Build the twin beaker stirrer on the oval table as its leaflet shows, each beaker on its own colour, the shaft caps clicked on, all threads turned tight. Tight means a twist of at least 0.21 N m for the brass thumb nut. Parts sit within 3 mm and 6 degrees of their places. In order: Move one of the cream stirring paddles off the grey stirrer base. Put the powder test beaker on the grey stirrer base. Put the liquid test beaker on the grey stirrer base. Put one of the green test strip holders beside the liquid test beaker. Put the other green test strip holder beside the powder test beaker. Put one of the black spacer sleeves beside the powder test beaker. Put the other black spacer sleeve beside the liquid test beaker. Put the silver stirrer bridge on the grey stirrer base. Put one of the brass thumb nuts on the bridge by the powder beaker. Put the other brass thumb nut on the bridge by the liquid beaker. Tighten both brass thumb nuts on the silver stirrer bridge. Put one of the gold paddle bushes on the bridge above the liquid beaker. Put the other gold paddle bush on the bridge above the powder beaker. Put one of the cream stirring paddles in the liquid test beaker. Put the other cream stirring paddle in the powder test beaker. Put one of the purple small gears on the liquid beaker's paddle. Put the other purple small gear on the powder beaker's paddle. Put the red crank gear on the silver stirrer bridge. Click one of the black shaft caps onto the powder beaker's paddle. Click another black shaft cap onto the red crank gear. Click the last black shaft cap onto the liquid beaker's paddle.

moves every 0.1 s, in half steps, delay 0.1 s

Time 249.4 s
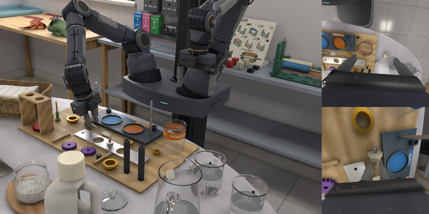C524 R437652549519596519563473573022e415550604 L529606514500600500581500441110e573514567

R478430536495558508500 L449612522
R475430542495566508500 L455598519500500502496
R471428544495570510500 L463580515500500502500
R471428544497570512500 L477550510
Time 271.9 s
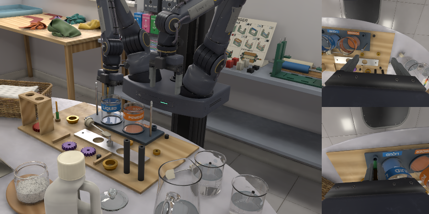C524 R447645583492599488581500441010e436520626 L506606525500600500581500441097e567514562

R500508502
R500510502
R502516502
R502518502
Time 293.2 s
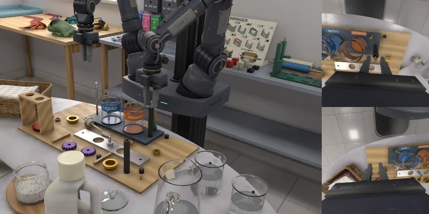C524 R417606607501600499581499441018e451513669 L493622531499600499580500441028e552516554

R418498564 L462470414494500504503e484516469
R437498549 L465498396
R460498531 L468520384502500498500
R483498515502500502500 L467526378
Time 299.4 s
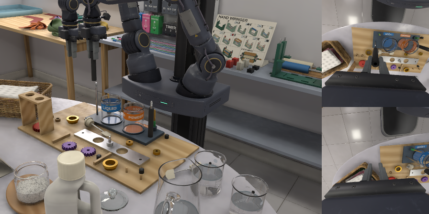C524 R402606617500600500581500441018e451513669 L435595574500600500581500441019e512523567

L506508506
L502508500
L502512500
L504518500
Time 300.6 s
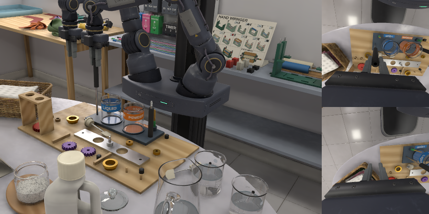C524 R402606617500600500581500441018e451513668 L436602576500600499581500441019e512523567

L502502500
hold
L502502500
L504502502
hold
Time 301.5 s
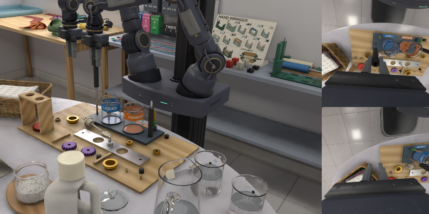C524 R402606617500600500581500441018e451513668 L436602576500600499581500441019e512523567

L502502500
L500502502
hold
hold
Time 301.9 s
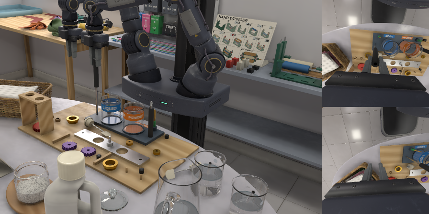C524 R402606617500600500581500441018e451513669 L436602576500600499581500441019e511523567

hold
L504498500
L504500500
L504504500
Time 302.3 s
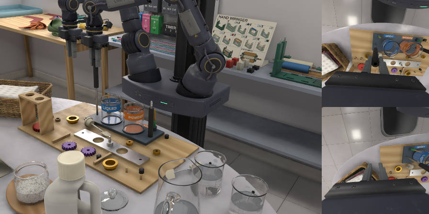C524 R402606617500600500581500441018e451513669 L436603576500600499581500441019e511523567

hold
hold
hold
L502532500
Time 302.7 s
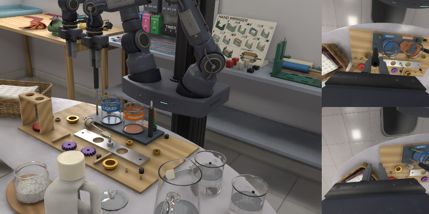C524 R402606617500600500581500441018e451513669 L436603576500600500581500441019e511523567

L502566500
L504594500
L504598502
L504594502
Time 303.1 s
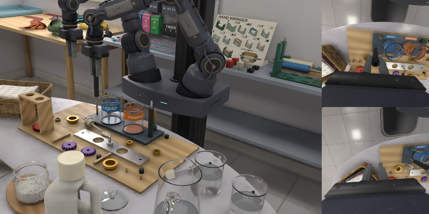C524 R402606617500600500581500441018e451513669 L436615576500600500581500441019e508526567

L504584502
L504560502
L504536502e483518491
L504516502
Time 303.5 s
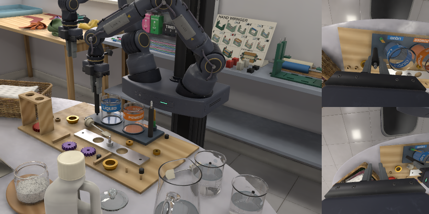C524 R402606617500600500581500441018e451513669 L436633576500600500581500441019e501531565

hold
hold
L504502502500500500510
L504502502500500500509
hold
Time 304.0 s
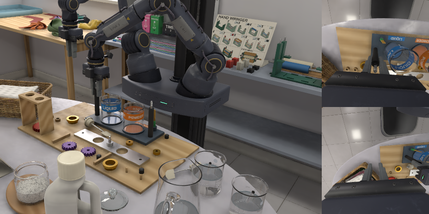C524 R402606617500600500581500441018e451513669 L436634576500600500581500441019e500532565

hold
L502492500
L502470500
L498448496
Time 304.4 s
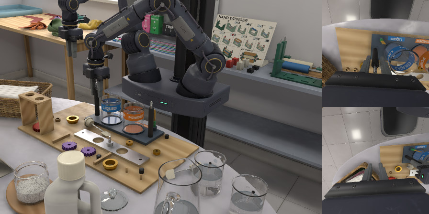C524 R402606617500600500581500441018e451513669 L436634576500600500581500441028e501531565

L482438475
L466444450
L450448421
L447454404500500500504
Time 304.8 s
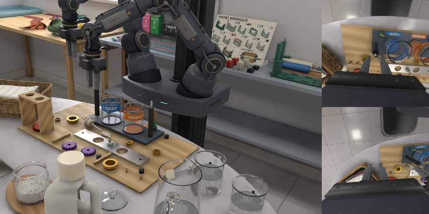C524 R402606617500600500581500441018e451513669 L431622569500600500581500441028e502532562

L462462388
L481470377500500500506
L509482375
L533496375
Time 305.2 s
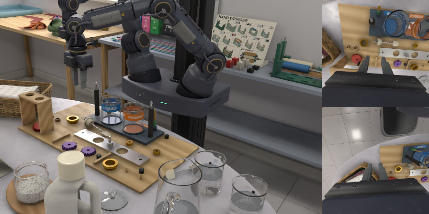C524 R402606617500600500581500441018e451513669 L425615545500600500581500441034e501538554

L554518386
L569540401
L579566428
L585584454500500500503
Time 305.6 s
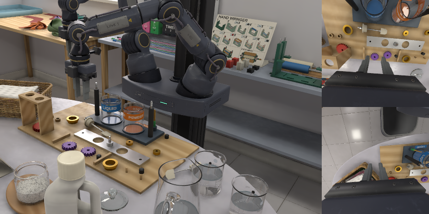C524 R402606617500600500581500441018e451513669 L436621523500600500581500441034e509538544

L584592470e537502463
L584592474e534506464
L571578481e524508470
L553558486e515508481
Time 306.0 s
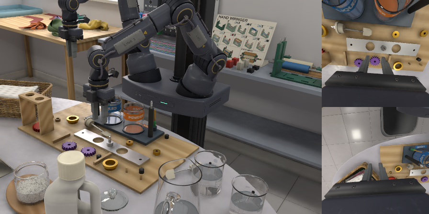C524 R402606617500600500581500441018e451513669 L453640517500600500581500441037e516538537

L530530494e507506489
hold
hold
hold
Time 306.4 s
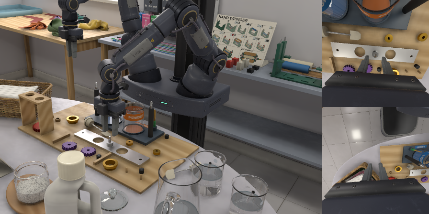C524 R402606617500600500581500441018e451513669 L458646515500600500581500441037e517539535

hold
hold
L502516500
L500532498498500500500
L500542498
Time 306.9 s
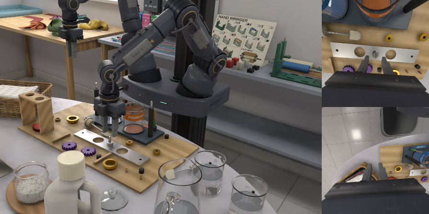C524 R402606617500600500581500441018e451513669 L458649515500600500581500441037e516541535

L500540500
L502538500
L502532500
L502520500
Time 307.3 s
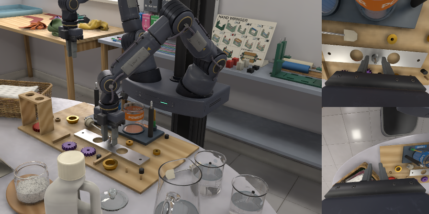C524 R402606617500600500581500441018e451513669 L458656515500600500581500441037e513544534

hold
hold
L502498502500500500463
hold
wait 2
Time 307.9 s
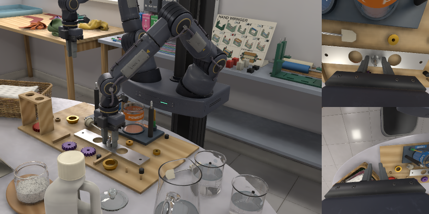C524 R402606617500600500581500441018e451513669 L458658515500600500581499441037e512545533

hold
hold
hold
hold
L502472504
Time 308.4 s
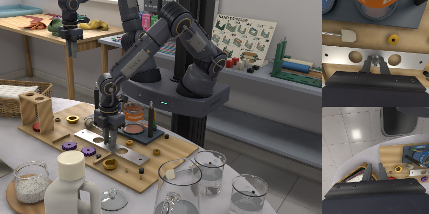C524 R402606617500600500581500441018e451513669 L458658515500600500581499441024e512545533

L503440510
L501404520
L504384528
L504376530
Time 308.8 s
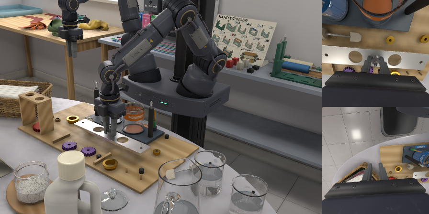C524 R402606617500600500581500441018e451513669 L459645518500600499581500441024e516539536

L505376536
L508388552
L509402570
L510434591
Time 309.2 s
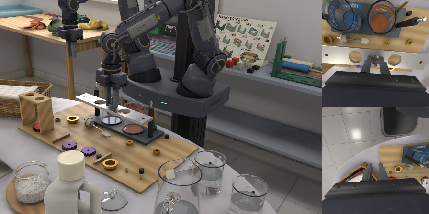C524 R402606617500600500581500441018e451513669 L460619528500600499581499441024e527525547

L512458607e525470538
L513482599
L511492573
L507496540
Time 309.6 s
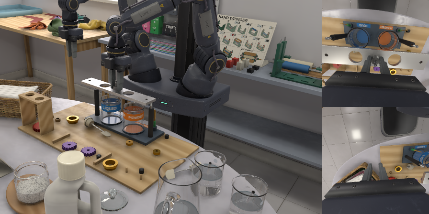C524 R402606617500600500581500441018e451513669 L461614548500600499581499441024e531519554

hold
hold
L502498500
hold
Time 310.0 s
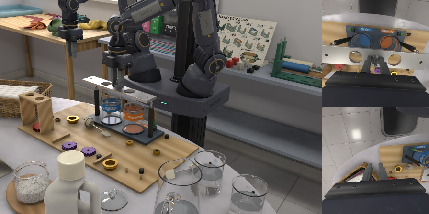C524 R402606617500600500581500441018e451513669 L462614549500600500581499441024e531519555

hold
L509500511
L518506523
L522508527
L520508525
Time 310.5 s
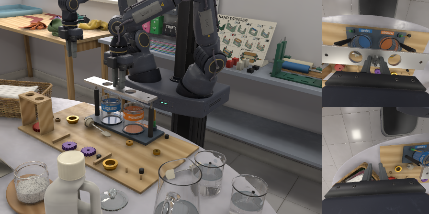C524 R402606617500600500581500441018e451513669 L464616552500600500581500441024e532518556

L513506515
L506504506
L504506500
L502508500
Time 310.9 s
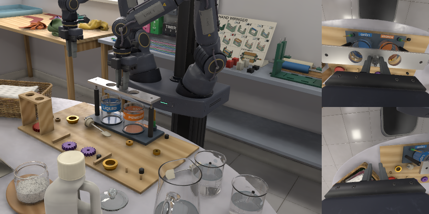C524 R402606617500600500581500441018e451513669 L465617555500600500581500441024e532518556

L502506500
L502504502
hold
hold
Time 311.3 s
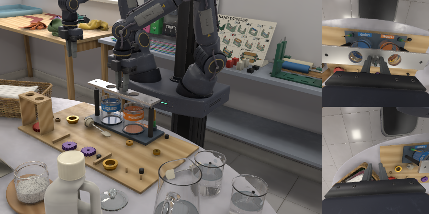C524 R402606617500600500581500441018e451513669 L465619555500600500581500441024e531518556

hold
L502508500
L502518500
L502524500
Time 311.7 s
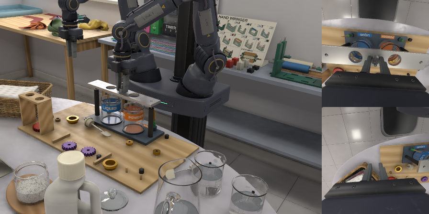C524 R402606617500600500581500441018e451513669 L465622555500600500581499441024e530519556

L502520500
L504518502
L504518502
hold
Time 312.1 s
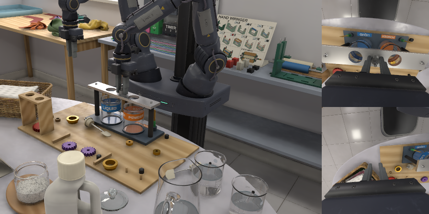C524 R403606617500600500581500441018e451513668 L465622555500600499581500441024e530519556

hold
L504508500
L504502500
L502500500
hold
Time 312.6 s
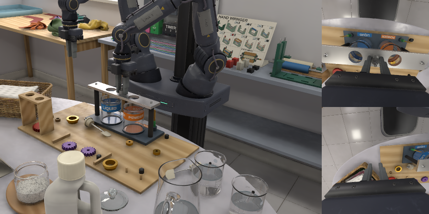C524 R402606617500600500581500441018e451513668 L465622555500600500581500441024e530519556

hold
L504500502
L504500504
hold
L504500502
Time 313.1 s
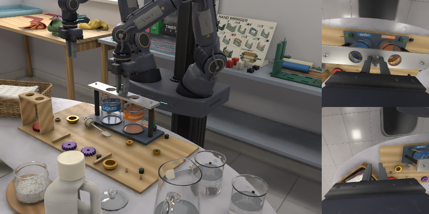C524 R402606617500600500581500441018e451513669 L465622555500600499581500441024e530519556

L504500500
L502500500
L500500502
hold
hold
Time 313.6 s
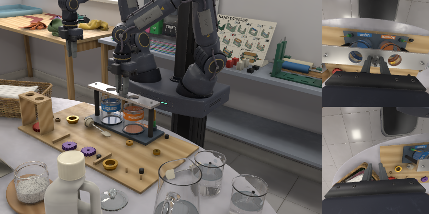C524 R402606617500600500581500441018e451513669 L465622555500600500581500441024e530519556

L502500500
hold
L502502500
L502506500
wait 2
L502512500
L502516500
L502518500
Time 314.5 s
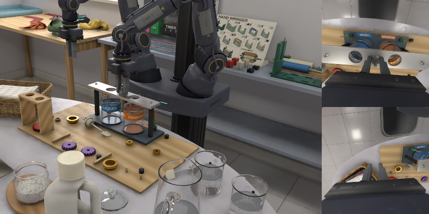C524 R403606617500600500581500441018e451513668 L465622555500600500581500441024e530519556

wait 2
L502508500
L502502500
L504500500
L502500498
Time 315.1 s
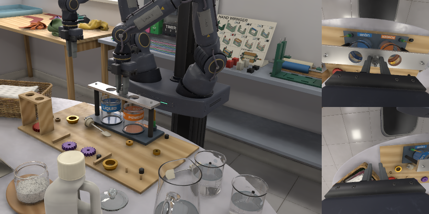C524 R402606617500600500581500441018e451513668 L465622555500600500581500441024e530519556

L502500500
L502500502
hold
hold
L504500502
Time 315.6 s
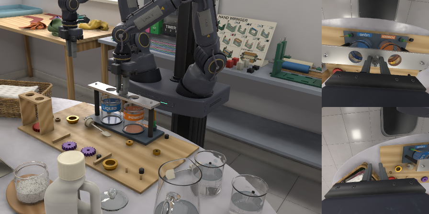C524 R402606617500600500581500441018e451513669 L465622555500600500581500441024e530519556

hold
L502500500
L500500500
hold
hold
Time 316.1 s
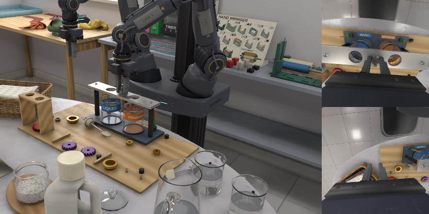C524 R402606617500600500581500441018e451513669 L465622555500600500581500441024e530519556

hold
L502500500
L502502500
L502506500
hold
hold
L502512500
L502516500
L502518500
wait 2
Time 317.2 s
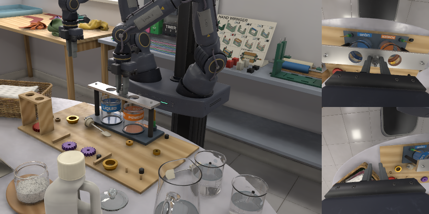C524 R403606617500600500581500441018e451513668 L465622555500600500581500441024e530519556

L502508500
L504502500
L504500500
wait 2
L500500502
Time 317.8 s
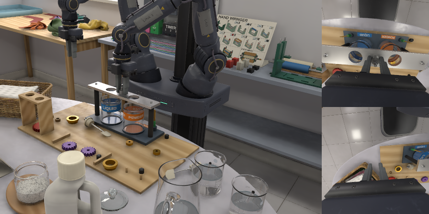C524 R402606617500600500581500441018e451513669 L465622555500600500581500441024e530519556

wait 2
L502500502
L504500502
L502500500
L502500498
hold
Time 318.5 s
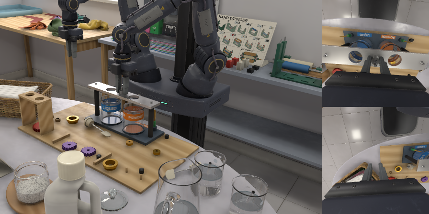C524 R402606617500600500581500441018e451513669 L465622555500600500581500441024e530519556

hold
hold
L502496504
L502498504
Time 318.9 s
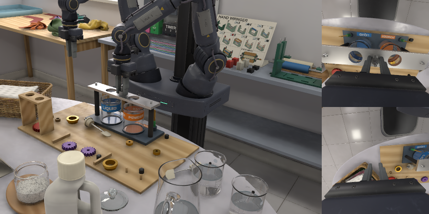C524 R402606617500600500581500441018e451513669 L465623555500600500581499441024e529519556

L502502502
hold
hold
hold
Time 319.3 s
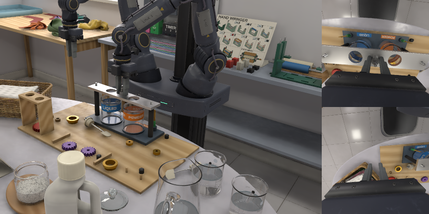C524 R402606617500600500581500441018e451513669 L465624555500600500581499441024e529519556

L502502502
L502506502
L502506500
hold
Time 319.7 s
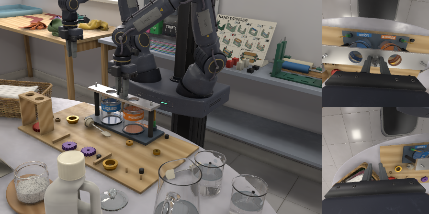C524 R402606617500600500581500441018e451513669 L465625555500600500581500441024e529520555

hold
L502500500498498500510
L502500500498498500508
hold
hold
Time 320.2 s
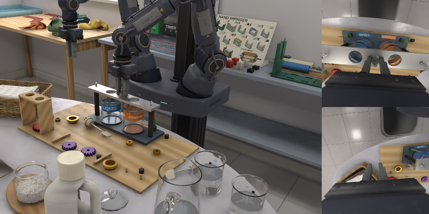C524 R402606617500600500581500441018e451513668 L465625555500600499581500441026e528520556

L502500502
hold
L502488502
L502464502
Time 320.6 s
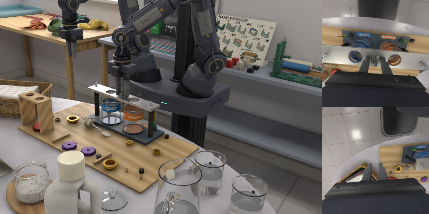C524 R402606617500600500581500441018e451513668 L465624555500600499581499442032e529519556

L504444500
L506438496
L517446481500500500503
L529462462
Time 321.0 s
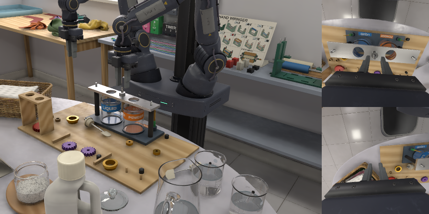C524 R402606617500600500581500441018e451513669 L467613553500600499581499441032e536517558

L550478436502500500504
L566488413
L577496398500500500503
L577498398
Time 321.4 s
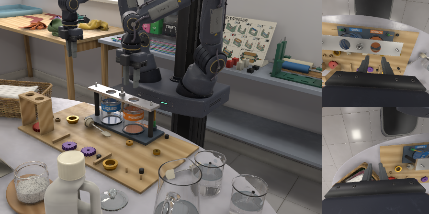C524 R402606617500600500581500441018e451513668 L479610537500600500581500441038e547516555

L579500396
L579502394
L575520400500500498504
L564550417
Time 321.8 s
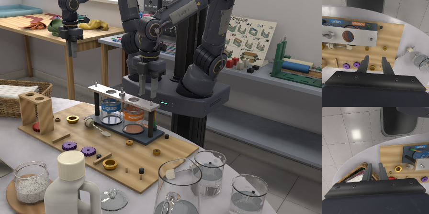C524 R403606617500600500581500441018e451513668 L493610518500600500581500441042e553516554

L548584438
L526610468
L507622491
L502630500
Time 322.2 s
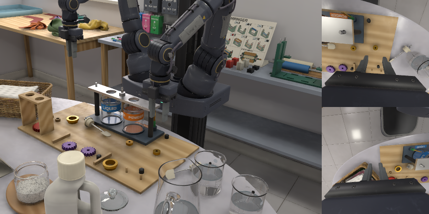C524 R403606617500600500581500441018e451513669 L502632507501600500581500441042e549523543

L500618502
L500596504498500502500
L500560504
L500526502
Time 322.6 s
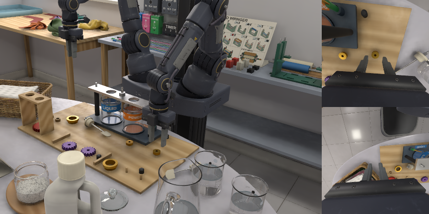C524 R402606617500600500581500441018e451513669 L501652507500600500581500441042e541530535

hold
L500498502
hold
L502506500
L500520498e495516482
